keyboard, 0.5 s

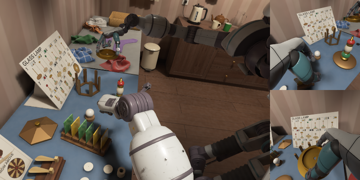R -98 511 1008, -4 74 -67, -100 0 6, 69, tips 22 -2 154, 21 118 155, 9 56 79. L -11 559 544, 16 90 40, 92 1 -39, 27, tips 22 -25 153, 22 -91 155, 9 -55 92. Base. Camera 1481, 8 61 79, 99 -14 0

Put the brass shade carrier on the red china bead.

R> d42 r3 s59 q4 x15
